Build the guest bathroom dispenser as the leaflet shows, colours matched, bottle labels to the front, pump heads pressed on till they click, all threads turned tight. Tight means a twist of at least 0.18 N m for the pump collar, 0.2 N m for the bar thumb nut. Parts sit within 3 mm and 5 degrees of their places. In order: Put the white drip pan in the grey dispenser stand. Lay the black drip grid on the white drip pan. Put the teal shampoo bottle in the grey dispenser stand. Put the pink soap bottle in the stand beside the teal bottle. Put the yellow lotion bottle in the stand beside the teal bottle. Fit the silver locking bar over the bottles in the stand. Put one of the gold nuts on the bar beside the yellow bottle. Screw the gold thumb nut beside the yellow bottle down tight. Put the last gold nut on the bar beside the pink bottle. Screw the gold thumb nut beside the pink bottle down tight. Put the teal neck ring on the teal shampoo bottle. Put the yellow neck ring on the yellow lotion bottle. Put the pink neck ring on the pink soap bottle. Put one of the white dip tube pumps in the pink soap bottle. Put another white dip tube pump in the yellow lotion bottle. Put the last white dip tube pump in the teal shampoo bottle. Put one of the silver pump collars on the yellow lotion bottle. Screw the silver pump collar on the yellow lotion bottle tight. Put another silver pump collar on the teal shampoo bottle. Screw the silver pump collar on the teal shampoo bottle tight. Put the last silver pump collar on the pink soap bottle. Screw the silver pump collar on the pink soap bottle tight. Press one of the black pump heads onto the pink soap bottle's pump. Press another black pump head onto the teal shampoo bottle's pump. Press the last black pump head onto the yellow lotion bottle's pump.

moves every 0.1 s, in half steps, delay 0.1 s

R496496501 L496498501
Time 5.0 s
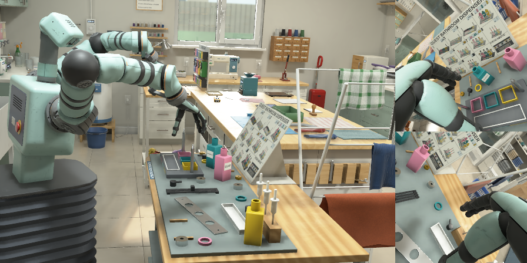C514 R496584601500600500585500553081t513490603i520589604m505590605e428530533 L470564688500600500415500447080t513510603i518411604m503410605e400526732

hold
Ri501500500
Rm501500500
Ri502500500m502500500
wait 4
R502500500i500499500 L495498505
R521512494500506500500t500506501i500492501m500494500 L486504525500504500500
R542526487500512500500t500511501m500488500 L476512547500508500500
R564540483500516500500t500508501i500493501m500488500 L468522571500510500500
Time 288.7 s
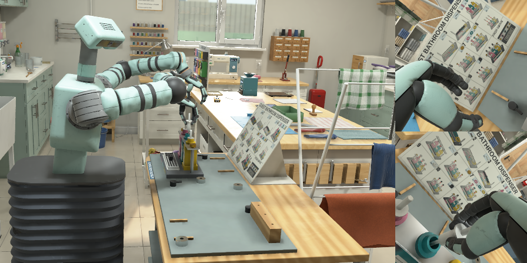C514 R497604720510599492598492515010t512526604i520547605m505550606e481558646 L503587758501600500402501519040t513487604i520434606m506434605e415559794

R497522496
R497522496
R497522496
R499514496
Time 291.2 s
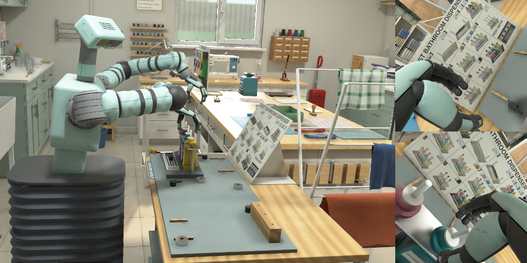C514 R496613720509599492598492515052t513507604i520571605m506572605e482565646 L503587759501600500402501519040t513487604i520434606m506434605e415559794

R498502498
hold
R499494496
R499472494
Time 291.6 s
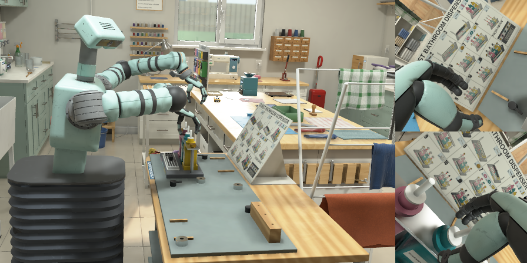C514 R496614721509599492598492515052t512507604i520571605m506572605e482565646 L503587759501600500402501519040t513487604i520434606m506434605e415559794

R500452488500498500500
R506454466500490502500
R514462441501482506500
R520466419501476508500
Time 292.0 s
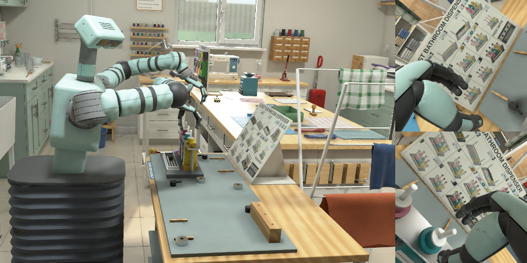C514 R497607717509599493598492519052t512507604i520571605m506572605e484561642 L503587759501600500402501519040t513487604i520434606m506434605e415559794

R523474409501472508500e538520390
R523500409501472508500
R521530413501472506500
R520552419501474506500
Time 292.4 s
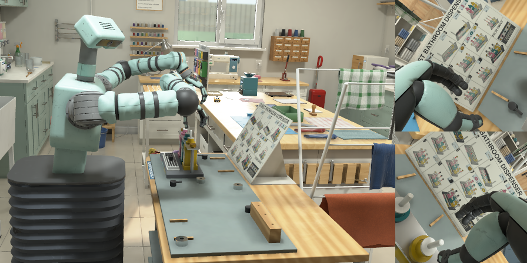C514 R503603699505600496592497538052t512507604i520571605m506572605e492565618 L503587758501600500402501519040t513487604i520434606m506434605e415559794

R519562426503478506500
R515570436503480506500
R513580447501484504500
R509586458500488502500
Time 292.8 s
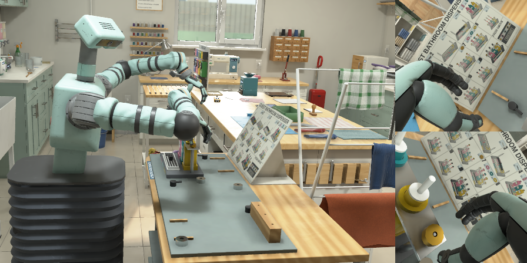C514 R507616684502600499584499554052t512507604i520571605m506572605e493580597 L503587758501600500402501519040t513487604i520434606m506434605e415559794

R508584464502490502500
R505572471502492502500
R502558477500492502500
R502544486
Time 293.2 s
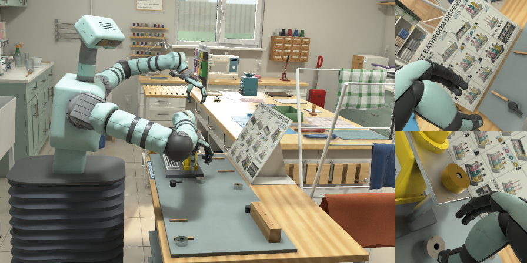C514 R510635676500600500579500561052t512507604i520571605m506572605e488593587 L503587758501600500402501519040t513487604i520434606m506434605e415559794

R501532494
R500516498
R498502498
hold
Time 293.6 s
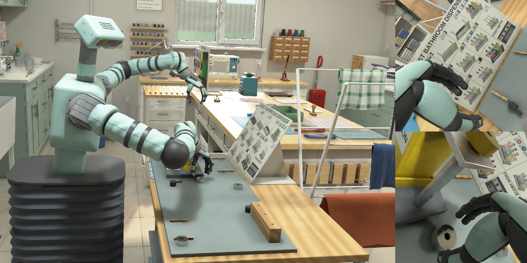C514 R510643674500600500578501563052t512507604i520571605m506572605e486598585 L503587758501600500402501519040t513487604i520434606m506434605e415559794

hold
R500510498502500500500t500504500i500497500m500497500
R500522498t500506500i500494500m500495500
R500524498m500495500
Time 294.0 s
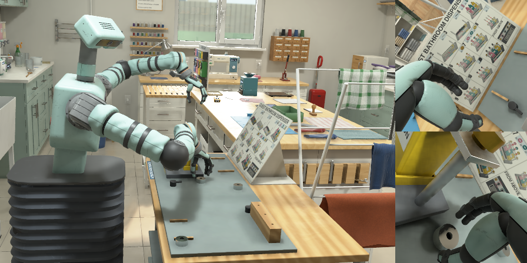C514 R510645674500600500578500562047t513510604i520569605m505569605e485600585 L503587758501600500402501519040t513487604i520434606m506434605e415559794

R498520498t500505500i500495500m500495500
R498510498t500504500i500495500m500495500
Rt500504500i500495500m500495500
Rt500504500i500496500m500495500
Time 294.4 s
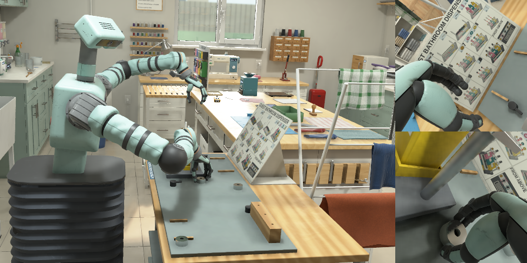C514 R510649674500600500578500563035t513515604i520563605m505563605e484602585 L503587758501600500402501519040t513487604i520434606m506434605e415559794

Ri500496500m500495500
Rt500504500i500496500m500495500
Rt500499500i500496500m500500499
Rt500503500i499500500m500498499
Rt501510498i499497499m500496498
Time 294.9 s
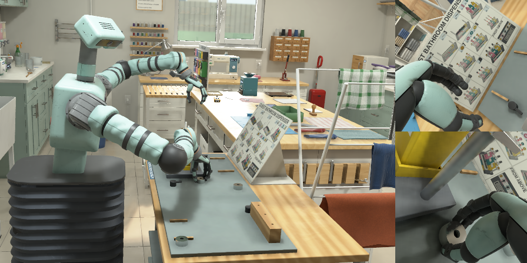C514 R510648674500600500578500563031t513516604i520559605m505560606e484602585 L503587758501600500402501519040t513487604i520434606m506434605e415559794

Rt501516497i499495499m500493499
R498494498t501517496i499493498m500492498
R498482498i499492499m499491498
R500468498i499492498
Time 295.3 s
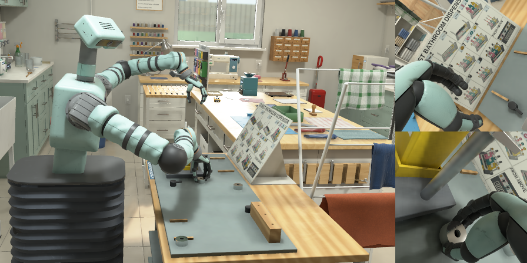C514 R510648674500600500578500563029t513518604i520559605m506560605e484601585 L503587758501600500402501519040t513487604i520434606m506434605e415559794

R500464498
R498468498m500491497
R498478498
hold
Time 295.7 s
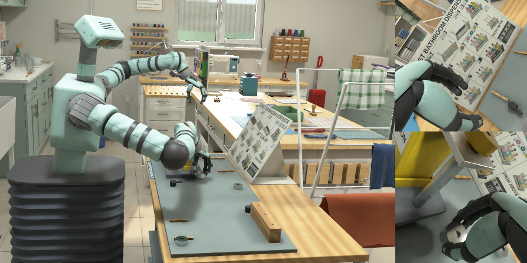C514 R510642674500600500578500563028t513518604i520558605m505559605e486598585 L503587758501600500402501519040t513487604i520434606m506434605e415559794

hold
hold
R498472500
R496444503500498500500
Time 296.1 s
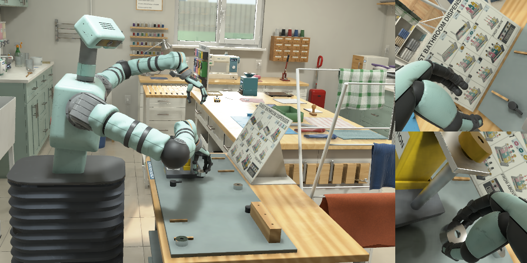C514 R510640674500600500578500563028t513518604i520558605m505559605e486597585 L503587758501600500402501519040t513487604i520434606m506434605e415559794

R495422505
R493408509500498500500
R492400514500496500500
R489402518500494500500
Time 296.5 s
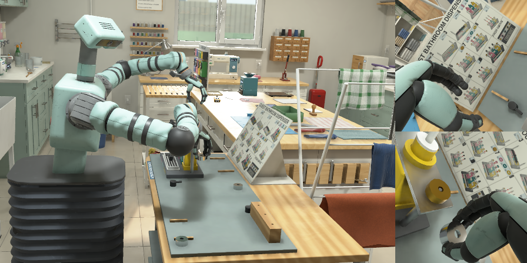C514 R509623677500600500577500564028t513518604i520558605m505559605e489588586 L503587758501600500402501519040t513487604i520434606m506434605e415559794

R482414538500488500500
R474428559500484500500
R470438570500480500500
R468444573502480500500
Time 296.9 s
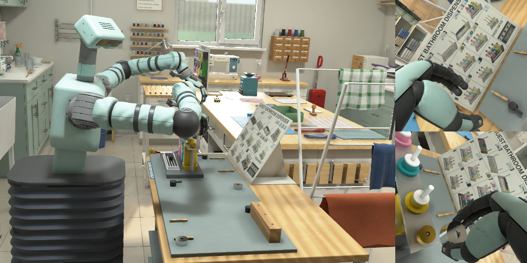C514 R505605687500600500570500571028t513518604i520558605m505559605e493575595 L503587758501600500402501519040t513487604i520434606m506434605e415559794

R469458568502482500500
R475476555502484500500
R483498531502490500500
R492516512502496500500
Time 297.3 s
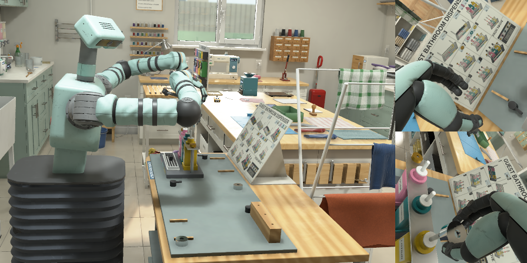C514 R499598701500600500560500580028t513518604i520558605m505559605e494570608 L503587759501600500402501519040t513487604i520434606m506434605e415559794

R498514500500498500500
hold
R497498496502500500500
Rt500516496
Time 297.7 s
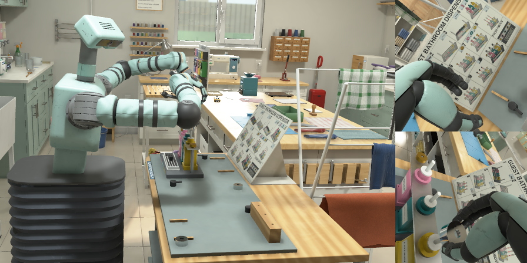C514 R499601702500600500559500581028t513518604i520558605m505559605e494572610 L503587758501600500402501519040t513487604i520434606m506434605e415559794

hold
R498498498
R498506498498500498500
R498514498
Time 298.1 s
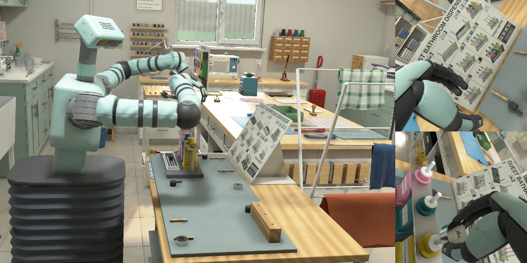C514 R499602702500600500559500580028t512518604i520558605m505559605e494572610 L503587758501600500402501519040t513487604i520434606m506434605e415559794

R498516498498500498500
R498516498
R498512498
R497508496
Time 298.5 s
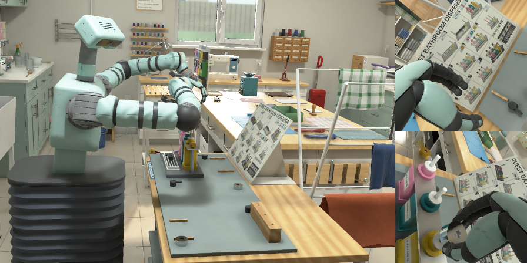C514 R499606702501600499559500580028t512518604i520558605m505559605e493574610 L503587759501600500402501519040t513487604i520434606m506434605e415559794

R497506496
R497504496
R498502498
hold
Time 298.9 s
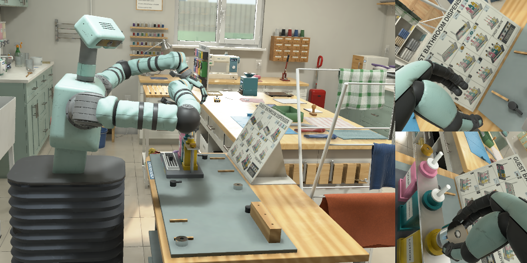C514 R499607702501600499559500580028t512518604i520558605m505559605e493575610 L503587758501600500402501519040t513487604i520434606m506434605e415559794

hold
hold
R497508496498500498500
R497518496495500497500e499518506
R497518496
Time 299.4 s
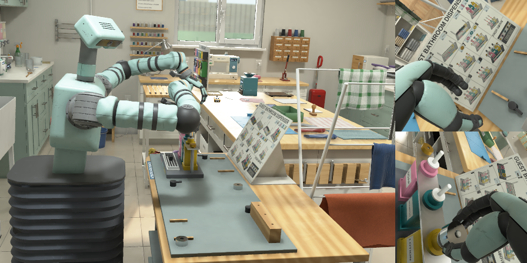C514 R499609702501600498559501580028t512518604i520558605m505559605e493576610 L503587758501600500402501519040t513487604i520434606m506434605e415559794

R498514498
R498510498
R498506498500504500500
R498502498500532500500
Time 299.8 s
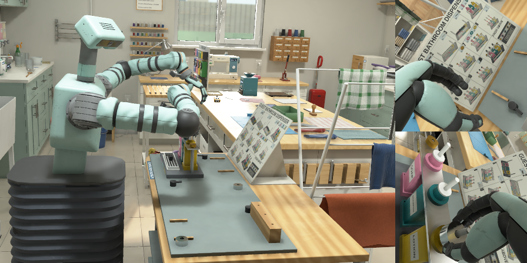C514 R499613702502600497559501580028t512518604i520558605m505559605e493579611 L503587759501600500402501519040t513487604i520434606m506434605e415559794

R500502498500562500500
R500500498500574498500
R500500498500576498500
R502500498500576500500
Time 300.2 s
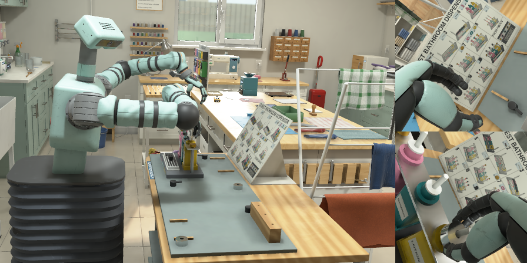C514 R499613702501600496589501546028t511518604i520558605m505559605e492570620 L503587759501600500402501519040t513487604i520434606m506434605e415559794

R499500496500572500500
R499500496500546498500
Rt504517496
hold
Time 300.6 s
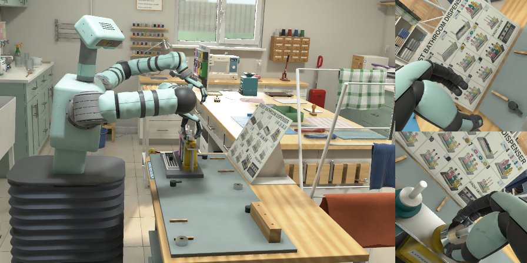C514 R499613702500600496600501508028t511518604i520558605m505559605e490563628 L503587759501600500402501519040t513487604i520434606m506434605e415559794

hold
Rt501509499i500497500m500496499
Rt499500500i500499500m500500501
Rt499499500i500501500m500501500
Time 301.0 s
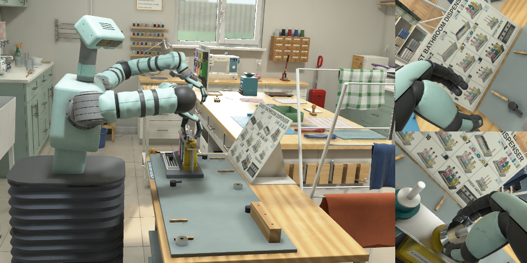C514 R499613702500600496600500507029t512517604i520558605m505559605e490562628 L503587758501600500402501519040t513487604i520434606m506434605e415559794

Rt499499500i500502500m500502500
Rt499498500i500502500m500502500
Rt500498500i500503500m500503500
Rt500492500i500509500m500509500
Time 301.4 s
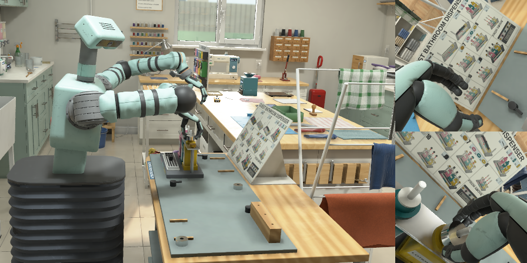C514 R499613702500600496600501507034t511515604i520560605m505562605e490562628 L503587759501600500402501519040t513487604i520434606m506434605e415559794

Rt501492500i500510500m500509500
Rm500507500
Rt501497500i500504500
Rt501499500i500502500
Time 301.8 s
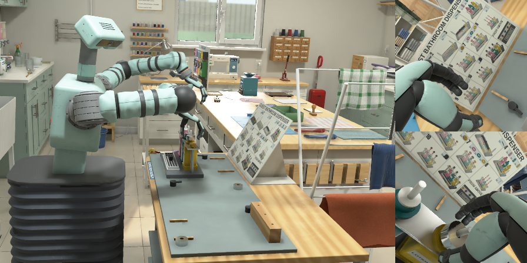C514 R499613702500600496600500507051t512507604i520570605m505571605e490562628 L503587759501600500402501519040t513487604i520434606m506434605e415559794

Rm500501500
R499498496502500500500
R501500496506500499500
R507502503508496499500
R516500520504488499500
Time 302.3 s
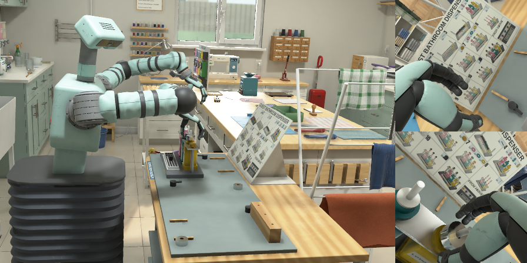C514 R500614702500600500600500508052t512507604i520571605m505572605e491564627 L503587758501600500402501519040t513487604i520434606m506434605e415559794

R523498526500482500500
R524496522500480500500
R526496512502482500500
R529498503502482498500t500503500
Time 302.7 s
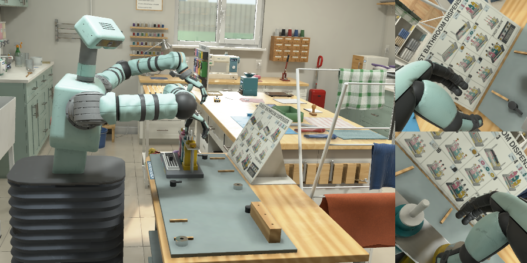C514 R505614708500600499598500521055t514503604i520571605m505572605e491569627 L503587759501600500402501519040t513487604i520434606m506434605e415559794

R527496493502480498500t499505500
R522496484502480500500t497505500
R514498475500480500500t494505500
R505498469500480500500t491502500
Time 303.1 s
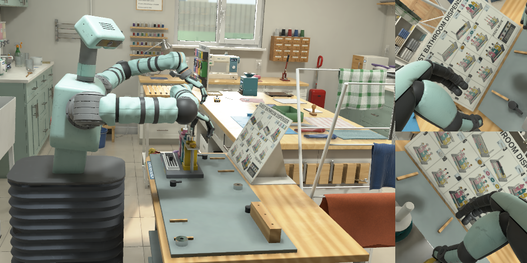C514 R510614707500600500594500533049t520510604i520571605m505572605e491571624 L503587759501600500402501519040t513487604i520434606m506434605e415559794

R490498467500480500500t489497500
R479500471500480500500t488491500
R470498481502480500500t491488500
R464498492500480500500t496487500
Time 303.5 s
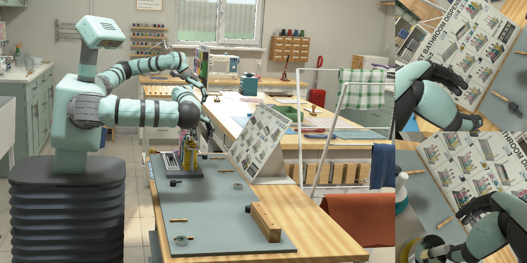C514 R509614701500600500589500546045t509514604i520571605m505572605e493573616 L503587758501600500402501519040t513487604i520434606m506434605e415559794

R464498504500480500500t500490499
R470498513500480500500t504496500
R477498520500482500500t506501500
R484498525500482500500t505503501
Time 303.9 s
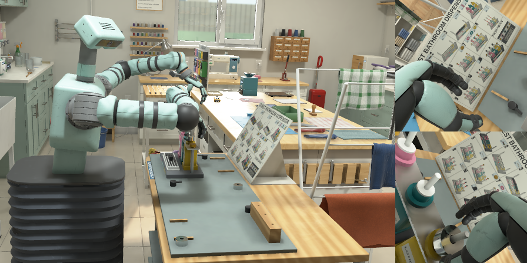C514 R502614703500600500580500559056t508503604i520571605m505572605e493575614 L503587759501600500402501519040t513487604i520434606m506434605e415559794

R491496528500480500500t504504500
R499496529500482500500
R508496525502482500500t503506500
R518498519502482500500t501507500
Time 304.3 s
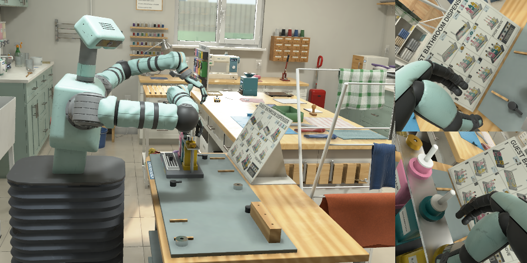C514 R501614710500600500570500572055t514504604i520571605m505572605e492577619 L503587758501600500402501519040t513487604i520434606m506434605e415559794

R522498510500482500500t499506500
R524496498500480500500t498505500
R524496484502484500500t496504500
R521498472t494501501
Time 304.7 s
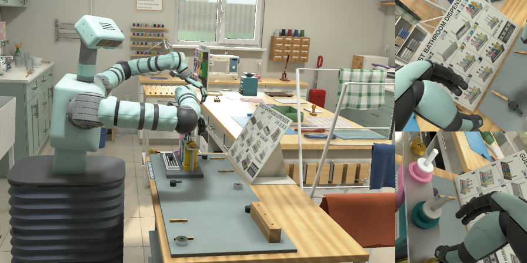C514 R505614712500600500560500580048t518511604i520571605m505572605e492578619 L503587759501600500402501519040t513487604i520434606m506434605e415559794

R510498466t493497501
R498498464t493493500
R486498466t495489500
R473498472t498486500
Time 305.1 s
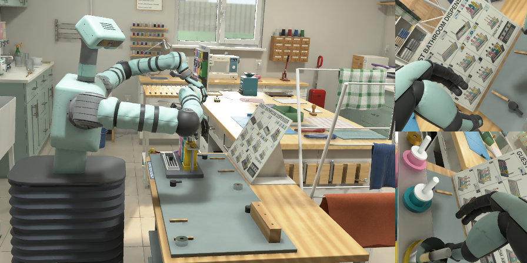C514 R508614706500600500559500581042t510517604i520571605m505572605e493579613 L503587759501600500402501519040t513487604i520434606m506434605e415559794

R465498484t501487500e499508492
R463498498t503489500
R470498511t505493500
R477498520t504499500
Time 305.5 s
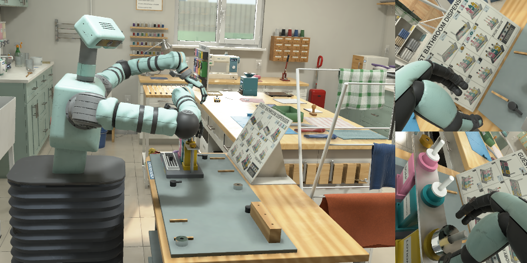C514 R501614704500600500559499581056t509502604i520571605m505572605e493580611 L503587758501600500402501519040t513487604i520434606m506434605e415559794

R488498524t503504500
R498498525t502506500
R510496523
R520496519t500506500
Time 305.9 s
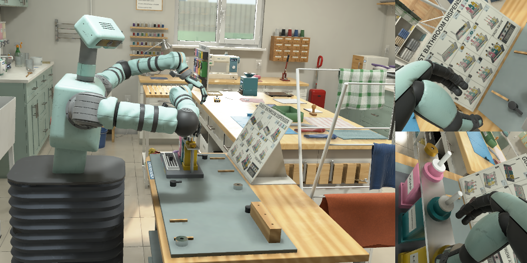C514 R499614710500600500559500581056t514503604i520571605m505572605e492580616 L503587759501600500402501519040t513487604i520434606m506434605e415559794

R526496510t498506500
R530496497t496506500
R530498485t494506500
R525498471t491502500
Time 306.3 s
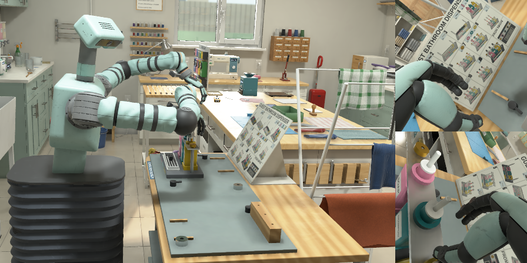C514 R505614712500600500560500580049t519510604i520571605m505572605e492580619 L503587759501600500402501519040t513487604i520434606m506434605e415559794

R514498463t491499500
R499498462t491494500
R484498466t494490500
R473498474t498488500
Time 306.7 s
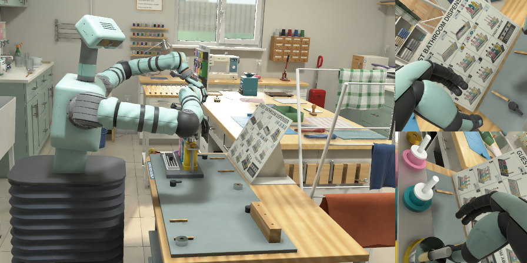C514 R508614706500600500560500580043t508516604i520571605m505572605e493580613 L503587758501600500402501519040t513487604i520434606m506434605e415559794

R467498485t502490500
R465498496t504493500
R467498508t505496500
R475496519t504501500
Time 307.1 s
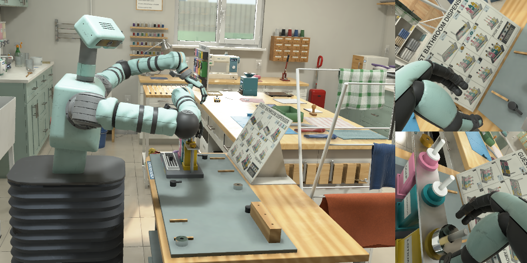C514 R501614704501600500559499581055t509504604i520571605m505572605e493580610 L503587758501600500402501519040t513487604i520434606m506434605e415559794

R486496527t503503500
R497498531
R511496529
R522496521t500502501
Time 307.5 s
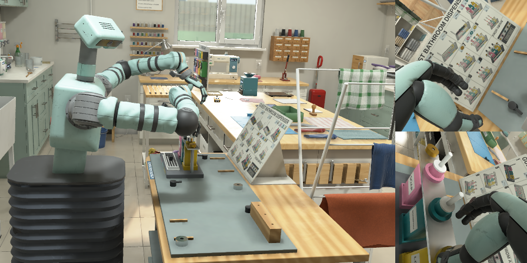C514 R500614711500600500559500580054t513505604i520571605m505572605e492579618 L503587759501600500402501519040t513487604i520434606m506434605e415559794

R528496509t500503501
R534496496
R532498484t496503500
R525498471t492501500
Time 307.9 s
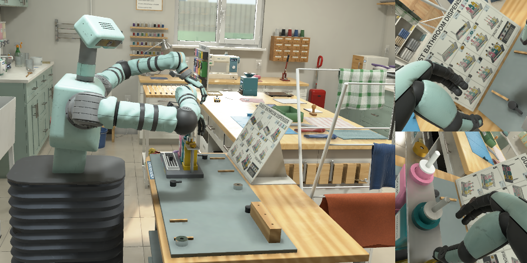C514 R506614712500600500559500580049t517510605i520571605m505572605e492580619 L503587759501600500402501519040t513487604i520434606m506434605e415559794

R514498461t493498499
R499498458t493495499
R483498462t494490499
R472498468t498489500
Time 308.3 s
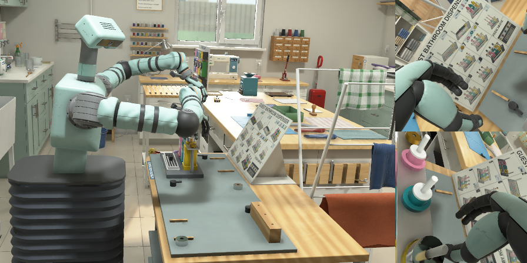C514 R508614706500600500560500580045t510514604i520571605m505572605e493580613 L503587759501600500402501519040t513487604i520434606m506434605e415559794

R464496480t501491500
R458498493t503496500
R465498496t503500500
R481498493t503502500
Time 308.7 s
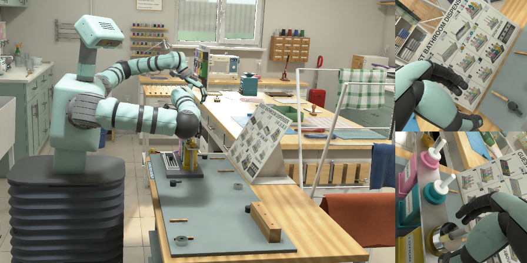C514 R500614702501600500559499580054t511505604i520571605m505572605e493580609 L503587758501600500402501519040t513487604i520434606m506434605e415559794

R493496493
R497496494
hold
hold
